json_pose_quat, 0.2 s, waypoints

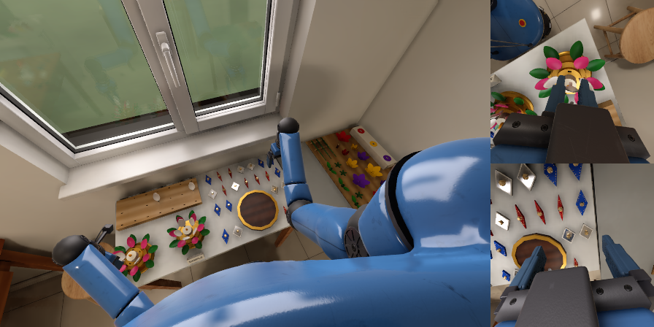R 523 -341 964, 0 0 -100, 0 -100 0, 94. L 332 398 920, -4 3 -100, 60 80 0, 24. Base. Camera 97 -23 1705, 52 -18 -83, -33 -94 0
{"right": {"position": [0.523, -0.341, 0.964], "rotation": [0.000, -1.000, 0.000, 0.000], "gripper": 0.094}, "left": {"position": [0.332, 0.398, 0.920], "rotation": [0.022, -0.315, -0.949, -0.010], "gripper": 0.024}, "base": [0.000, 0.000, 0.000]}

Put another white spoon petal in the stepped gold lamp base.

{"left": {"position": [0.324, 0.397, 0.906], "rotation": [0.022, -0.273, -0.962, -0.008], "gripper": 0.023}}
